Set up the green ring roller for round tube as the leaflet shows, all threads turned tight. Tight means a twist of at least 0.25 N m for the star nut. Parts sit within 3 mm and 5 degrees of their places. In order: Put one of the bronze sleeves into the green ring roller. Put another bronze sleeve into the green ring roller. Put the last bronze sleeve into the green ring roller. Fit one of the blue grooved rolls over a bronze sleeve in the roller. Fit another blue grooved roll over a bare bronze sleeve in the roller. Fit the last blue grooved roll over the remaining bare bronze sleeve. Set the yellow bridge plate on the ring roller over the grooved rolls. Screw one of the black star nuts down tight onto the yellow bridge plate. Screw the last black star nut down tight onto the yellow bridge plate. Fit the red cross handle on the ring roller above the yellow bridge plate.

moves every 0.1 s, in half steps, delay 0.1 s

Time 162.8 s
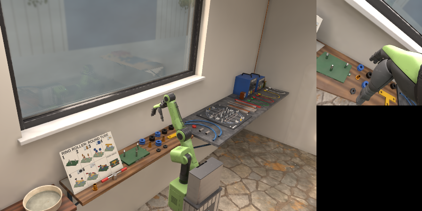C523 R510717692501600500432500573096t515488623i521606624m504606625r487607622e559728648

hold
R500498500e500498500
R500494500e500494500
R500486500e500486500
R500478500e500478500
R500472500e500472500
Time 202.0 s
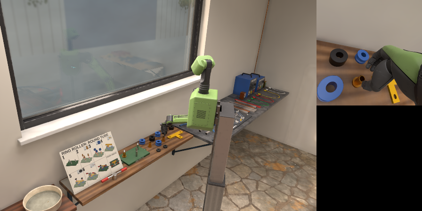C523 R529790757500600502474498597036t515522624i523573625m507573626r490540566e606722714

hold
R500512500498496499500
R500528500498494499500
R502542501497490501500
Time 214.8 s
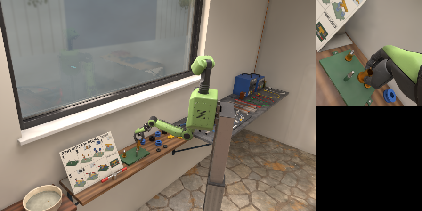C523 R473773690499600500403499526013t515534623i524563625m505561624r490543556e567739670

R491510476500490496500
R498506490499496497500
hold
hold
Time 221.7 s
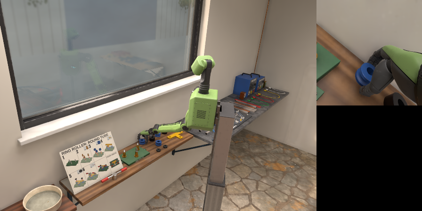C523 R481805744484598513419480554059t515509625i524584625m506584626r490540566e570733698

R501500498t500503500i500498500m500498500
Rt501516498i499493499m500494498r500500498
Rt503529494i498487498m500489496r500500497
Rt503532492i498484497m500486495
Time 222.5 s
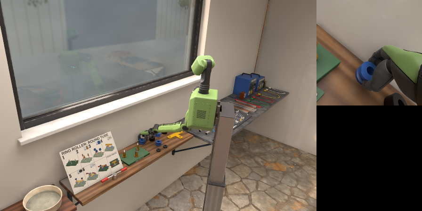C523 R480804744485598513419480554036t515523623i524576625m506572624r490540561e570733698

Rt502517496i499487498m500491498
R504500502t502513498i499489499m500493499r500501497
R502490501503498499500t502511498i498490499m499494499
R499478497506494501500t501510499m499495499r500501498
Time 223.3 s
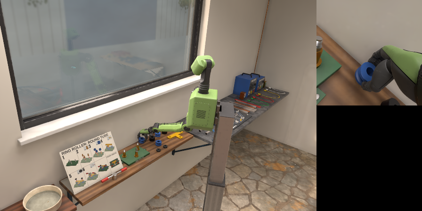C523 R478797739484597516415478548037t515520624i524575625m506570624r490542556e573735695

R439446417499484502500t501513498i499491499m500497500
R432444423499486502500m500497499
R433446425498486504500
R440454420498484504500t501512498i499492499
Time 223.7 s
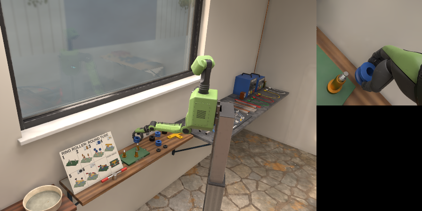C523 R468788725481597514411477539037t515520624i524575625m506570625r490543555e569736689

R456476405496484500500
R468492393493482497500t501511499m500498500
R465488394495482497500t501510499
R454472404499480502500
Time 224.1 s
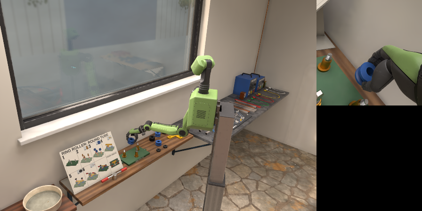C523 R457783704480598508406479528038t515520624i524575625m506571625r490543555e560737676

R450474411498480504500i499493499m500499500
R459488417498482499500t501509499i499494499
R476504438499486497500
R488510464502490496500t501508499m501500500
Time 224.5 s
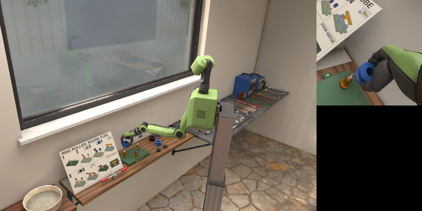C523 R448779686479598505404479516038t515519624i524575625m506570625r490543555e553735668

R499510484i499494499
R499500493t501508499
hold
hold
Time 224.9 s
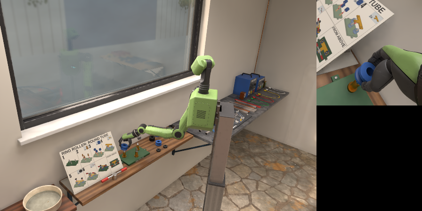C523 R447781683480598505403480512039t515519624i524575625m507571625r490543555e552735667

Rm499500500
R501496498500500500500
R502494501500498496500
R501490503502496490500t502509499i499493499m500499500
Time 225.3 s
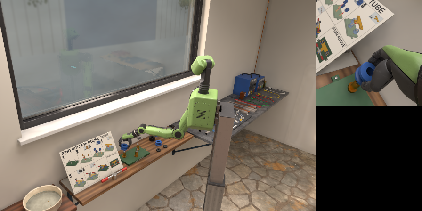C523 R447781683481598505403480512039t515519624i524575625m506571625r490543555e552734667

R499492506503492484500
R499498506503490479500
R498504504502492481500t501509498
R498504499502494486500
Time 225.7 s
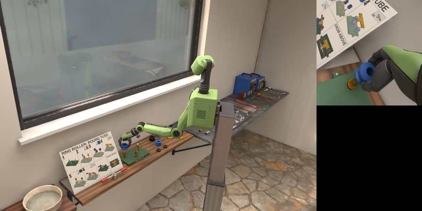C523 R447781684490599506401490508039t516519624i524575625m506571625r490543555e548733668

R501502498
R501498498t500510499i499492499
Rt500511499m500498500
hold
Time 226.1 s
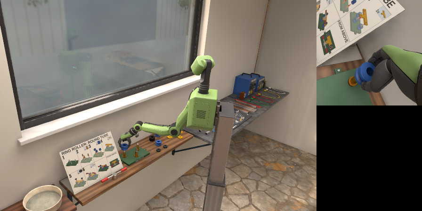C523 R447782684497600507400496505038t515519624i524575625m506571625r490543555e545731669

R500498500t501511498
R498504499t501510498i499493499m500499500
R496510498t501508499i500494499
R496518498t501507499
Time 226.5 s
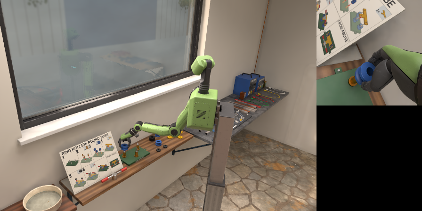C523 R447782684497600507400496505038t515520624i524575625m506571625r490543555e545731669

R496526498
R498530499499502502500m501500500
R500530500i499493499
R503528499
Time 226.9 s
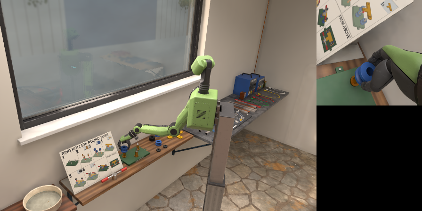C523 R446788684496600507400496505039t515519624i524575625m506571625r490543555e544730669

R503526499
R501530498
R500536500
R500530500
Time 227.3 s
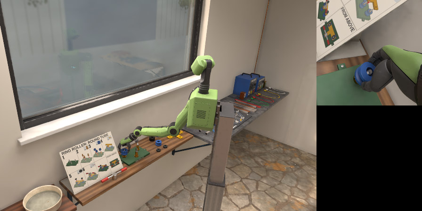C523 R447794684496600507400496506039t515519624i524575625m507571625r490543555e543730670

R500518500
R501506498
hold
hold
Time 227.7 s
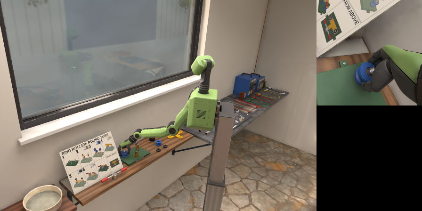C523 R447799684496600507400495506039t515519624i524575625m507571625r490543555e541729670

hold
R501504498t500504499i499497499
Rt500500501i500500501
Rt500498500i500502500m500502500
Rt500497500i500503500m500503500
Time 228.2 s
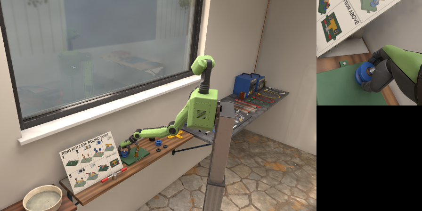C523 R447799684496600507400495506041t515518625i524577626m507571625r490543555e541729670

Rt500496499i500503499m500505500
R500502500t500492500i500508500m500512501r500499503
Rt500488500i500510500m500518501r500498506
Rt500492500i499507500m500519500r500497507
Rt500496500m500507500r500498506
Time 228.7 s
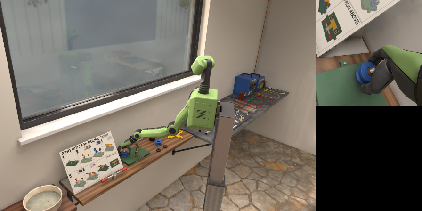C523 R447799684496600507400496506058t515510624i524584625m507582625r490542558e541729670

Rm500499500r500500505
R500492500498502499500
R500480500496504500500t500501500
R504464506496508500500t500499500i500501500m499500500r500500501
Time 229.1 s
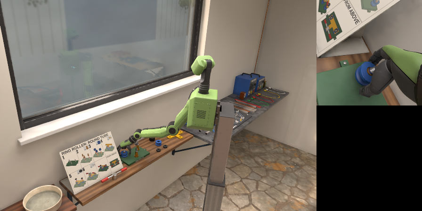C523 R447799684496600507400496506066t515506624i523587625m507588625r490540565e541729670

R510452518493514501500
R522450539492520498500m500501500
R540458567493526497500
R558476584494530493500
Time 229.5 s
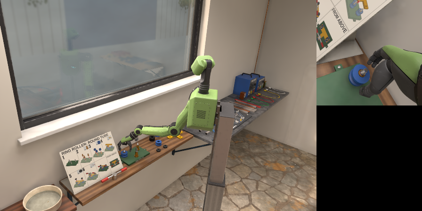C523 R450789689497600502402497518067t515505624i524588625m506588625r490540566e547732673

R573496586493534490500
R579508582493536490500
R582514580495536491500
R573508586497536492500
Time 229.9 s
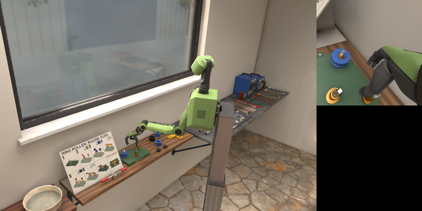C523 R462788704502600498408503539068t515505624i524588625m507588625r490540566e556735680

R560496596500536496500
R552490603503538499500
R554494602502538501500
R561498598503538499500
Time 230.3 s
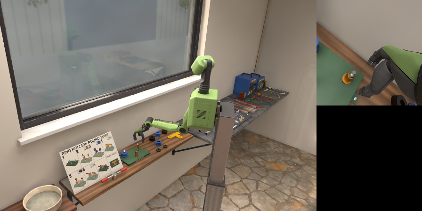C523 R477788725504600496423505564068t515505624i524588625m507588625r490540566e566734694

R567500594503538499500
R570498592503538499500
R571500590503540497500
R572500588503540497500
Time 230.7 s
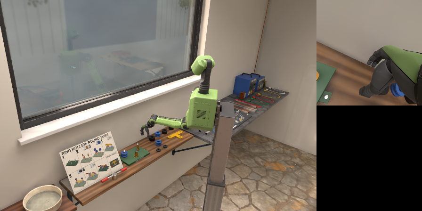C523 R489788742503600497441505580068t515505624i524588625m507588625r490540566e572732701

R575502587505538498500
R575502587505538498500
R574506589506538496500
R567508590507534499500
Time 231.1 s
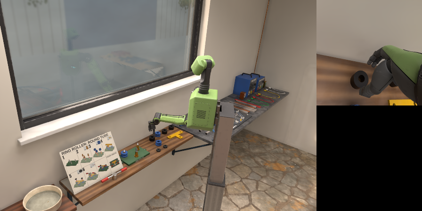C523 R503788760504600498465503594068t515505624i524588625m507588625r490540566e579728710

R552506588507532503500
R536506571504526506500
R521512545502518505500
R512512521500510504500
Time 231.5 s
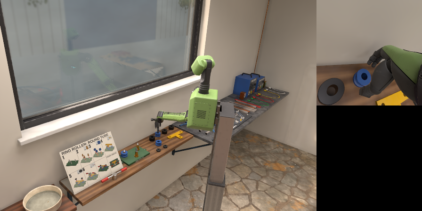C523 R514790777502600501488499599068t515505624i523588625m507588625r490540566e580723717

hold
hold
hold
hold
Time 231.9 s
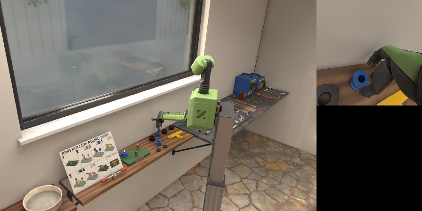C523 R516792780500600501492499600068t515505624i524588625m507588625r490540566e579723717

R500508500500498500500
R500518500500494500500
R499532497498490499500
R498540499497488501500
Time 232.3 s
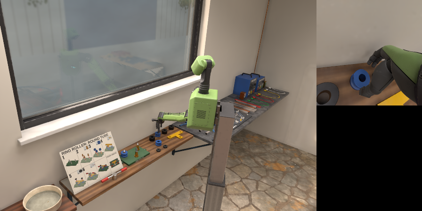C523 R516795780501600501488499599068t515505624i524588625m507588625r490540566e578723717

R500542500499488502500
R500540500499488502500
R501530498500490500500
R500520500500492500500
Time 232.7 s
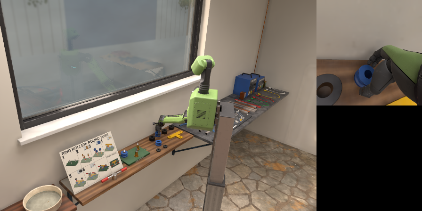C523 R516803780500600500481500598068t515505624i524588625m507588625r490540566e576724715

R500508500
hold
hold
Rt500505500i500495500m500496500
Rt500513500i500488500m500488500
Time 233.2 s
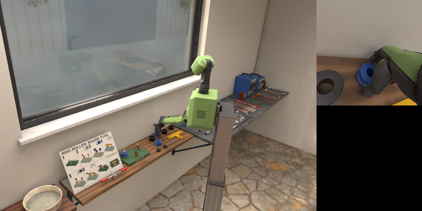C523 R516805780500600500478500598068t515505624i524588625m507588625r490540566e574724715

R500500500i500488500m500488500
Rt500511500i500490500m500489500
Rt501506499i500497499m500497499
Rt502517497i499492499m499494498r500500497
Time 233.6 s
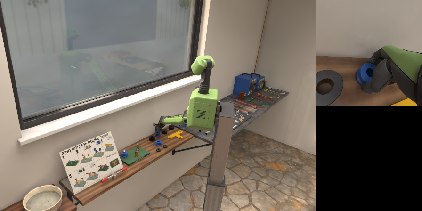C523 R516805780500600500478500598045t515516624i524577625m507576625r490540566e574724715

Rt503529493i499487498m499488496
Rt502530492i499486498m499487496r500500497
Rt502530491i499482496m500483495r500500497
Rr500500497
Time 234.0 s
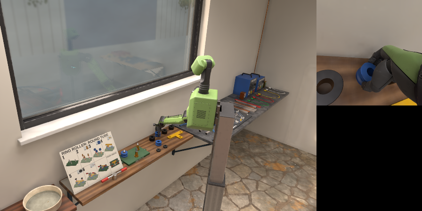C523 R516805780500600500478500598041t515521624i524576625m506577625r490540563e575724715

Rt503528492i498482496m500482495
Rt503527493i498483497m499483495r500500497
hold
R500498500t503524494i498486497m499485495r500501497
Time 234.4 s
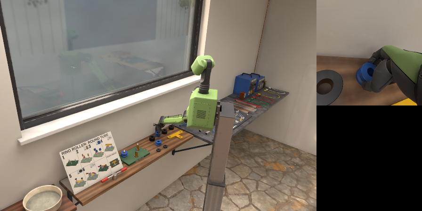C523 R516805780500600500478500598040t515521624i524575625m506577625r490540559e575724715

R498488499503498499500t502522495m500486496
R497476497503494497500t502520496i498488498m500487496
R493462481504490495500t502519496r500501499
R487452461505484494500
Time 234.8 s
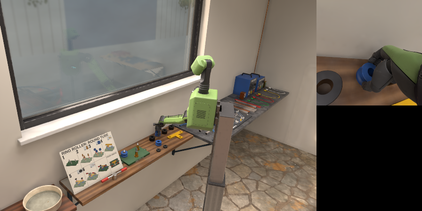C523 R516802780501600501476499597040t515520624i524575625m506576625r490541557e578724715

R469444442503480497500r500501499
R451444429503476499500r500501499
R442460416497474501500
R440476406496472500500t502521495
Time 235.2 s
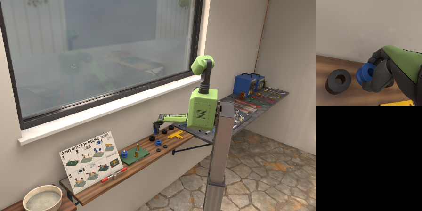C523 R510793770503600504464497593040t515520624i524575625m506576625r490542556e583726714

R441482403496472500500
R439480404495470502500
R438478405497468503500
R436476405497468501500t502522495i498487498m500486496
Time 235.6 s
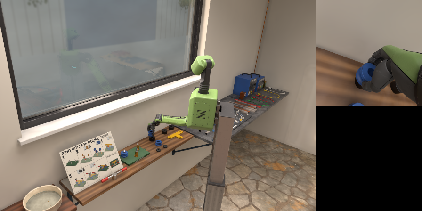C523 R498788751502600502446500584040t515520624i524575625m506576625r490543555e581730707

R438474405497468501500
R439474404497466501500
R440472406498466504500t502521495m500488496
R439470408499468506500t501519496i499488498m500493498
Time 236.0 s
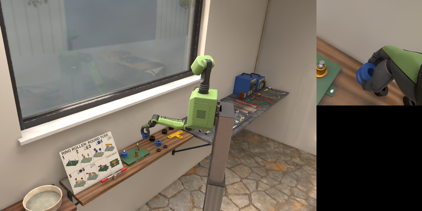C523 R486783733501600501428500569038t515521624i524575625m506573625r490543555e575734697

R444480415498470504500t501517497i499489498m500494498
R452492423499474502500t501516497i499490498m500495498
R469506444498480499500t501515497
R484512464499486497500m501495499
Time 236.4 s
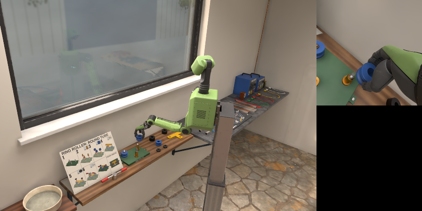C523 R474780716499600500415499552038t514520624i524575625m506573624r490543555e568736687

R495508482
R499502493t502516497i498489498
hold
hold
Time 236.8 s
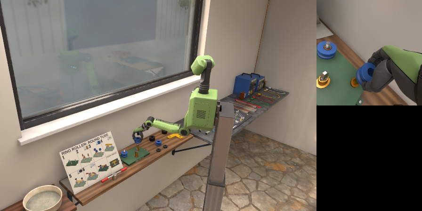C523 R472782711500600500412500547039t515520624i524575625m507573625r490543555e566737684

R501500498504494502500
R501506498508490502500
R502516496508488502500
R499524497508488502500
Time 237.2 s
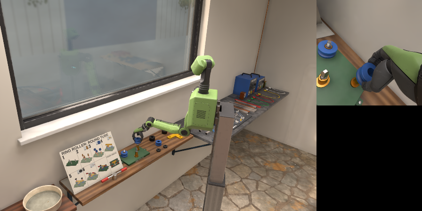C523 R472783711499600503410498543039t515520624i524575625m507573625r490543555e567737683

R499530497
R499530497502496501500
R501530498
R501530498
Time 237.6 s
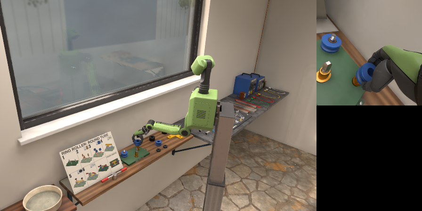C523 R472789711499600506408497538039t515520624i524575625m507573625r490543555e567737683

R501532498500498500500
R500534500
R500530500
R500520500
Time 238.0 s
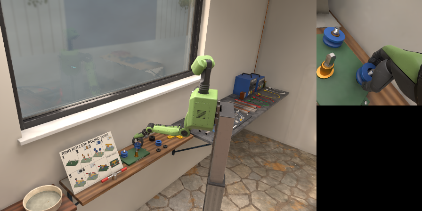C523 R472797711499600505407497537039t515520624i524575625m507573625r490543555e566737682

hold
hold
hold
hold
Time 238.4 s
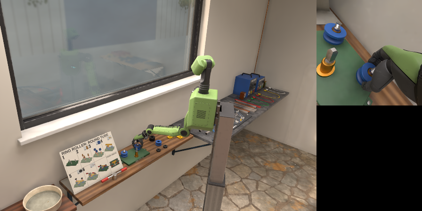C523 R472799711499600505407497537039t515520624i524575625m507573624r490543555e565737682

R501502498t500508499i499495500m500498500
Rt499500500i500499500m500499500
Rt500498500i500501500m500502500
Rt500497500i500502500m500503500
Rt501497500i500504500m500505500
Rt501492500i500508500m500510501r500499503
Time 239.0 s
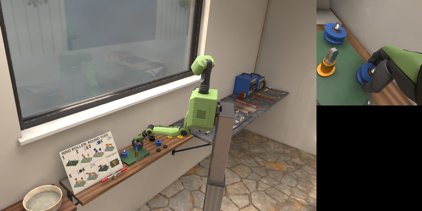C523 R472799711499600505407497537045t515517624i524578625m506575624r490543555e565737682

Rt500490501i499512500m500515501r500498506
Ri499508500m500515501r500497507
R499500502i500503500m500507500r500498506
Rt500499500i500499500m500499500r500500505
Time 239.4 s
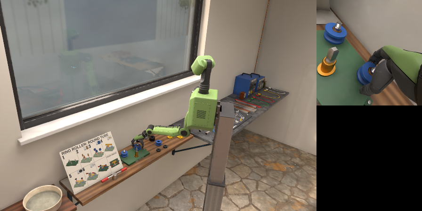C523 R472799711499600505407497537066t515507625i523588625m506590625r490540562e566737682

R500492500r500500503
R501482498498502504500
R504468502497508507500t500498500i500501500m500501500r500500501
R510454507496512509500m500501500
